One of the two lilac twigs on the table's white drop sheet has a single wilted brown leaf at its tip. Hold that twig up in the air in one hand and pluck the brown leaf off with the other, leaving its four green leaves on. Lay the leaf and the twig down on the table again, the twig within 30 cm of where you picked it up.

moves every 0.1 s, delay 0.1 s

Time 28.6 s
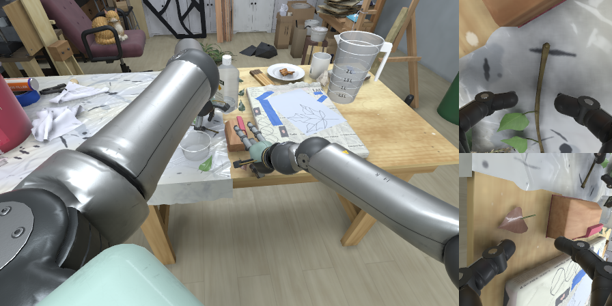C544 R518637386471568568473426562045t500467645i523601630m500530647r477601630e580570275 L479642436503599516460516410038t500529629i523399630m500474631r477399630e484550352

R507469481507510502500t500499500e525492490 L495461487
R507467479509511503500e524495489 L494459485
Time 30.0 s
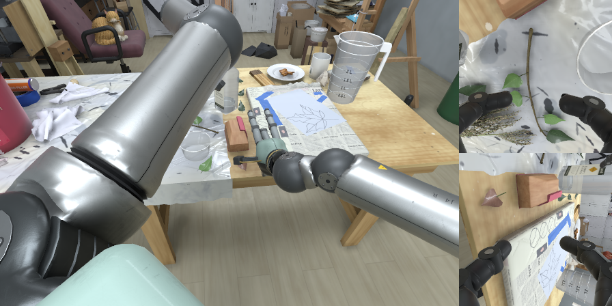C544 R523617375485553583490415552052t500464645i523602629m500534646r477602629e596567269 L475617428503599516460516410045t500533629i523397629m500470631r477397629e494533346

hold
hold
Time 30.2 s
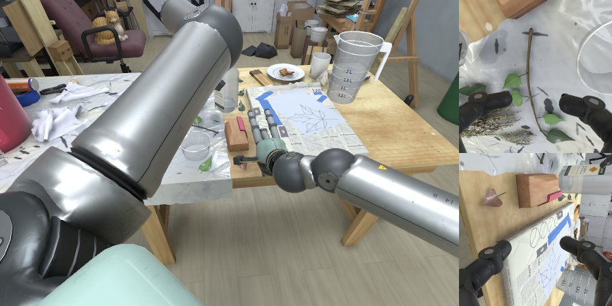C544 R523617375485553583490415552052t500464645i523602629m500534646r477602629e596567269 L475617428503599516460516410045t500533629i523397629m500470631r477397629e494533346

done
